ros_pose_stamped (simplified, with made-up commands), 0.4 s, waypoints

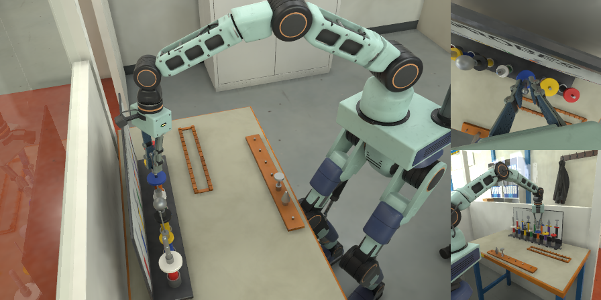R 653 -256 157, 14 3 -99, 25 -97 0, 17. Base. Camera 922 559 946, -39 -63 -67, -83 56 -4
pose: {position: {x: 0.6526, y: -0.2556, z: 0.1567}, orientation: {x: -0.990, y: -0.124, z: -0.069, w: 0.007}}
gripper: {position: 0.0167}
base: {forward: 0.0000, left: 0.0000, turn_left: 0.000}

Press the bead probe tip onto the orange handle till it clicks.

pose: {position: {x: 0.6535, y: -0.2550, z: 0.1449}, orientation: {x: -0.990, y: -0.125, z: -0.068, w: 0.001}}
gripper: {position: 0.0000}
base: {forward: 0.0001, left: -0.0003, turn_left: 0.000}
